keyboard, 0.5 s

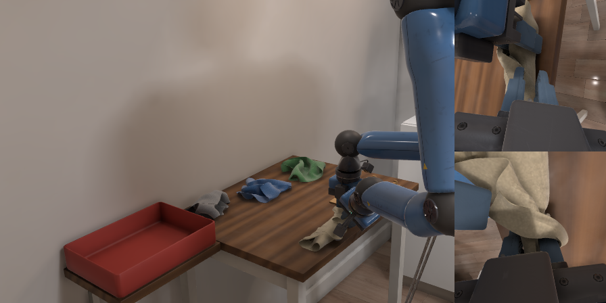R 302 686 1345, 0 100 0, -77 0 64, 25. L 293 648 1271, -4 66 75, 57 63 -53, 18. Base. Camera 702, -2 33 94, 100 5 0

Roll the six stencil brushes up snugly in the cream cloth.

R> x1 L> a3 r13 s12 k2 q1 l2 z10
